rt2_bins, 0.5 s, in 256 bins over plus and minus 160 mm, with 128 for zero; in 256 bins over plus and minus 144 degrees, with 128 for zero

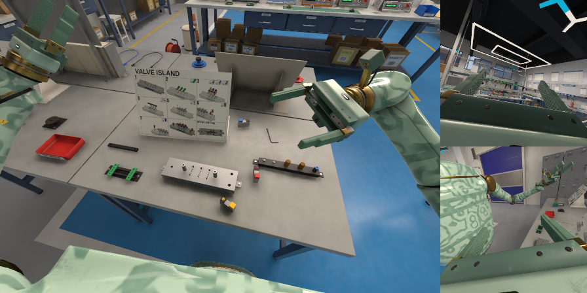R 398 -88 381, -41 91 -7, 90 42 12, 110. L 525 417 506, 71 -41 57, -49 -87 0, 110. Base. Camera 136 11 601, 61 9 -78, 15 -99 0

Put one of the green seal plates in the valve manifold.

0 128 128 128 128 128 128 0 209 153 68 130 155 143 0 128 128 128
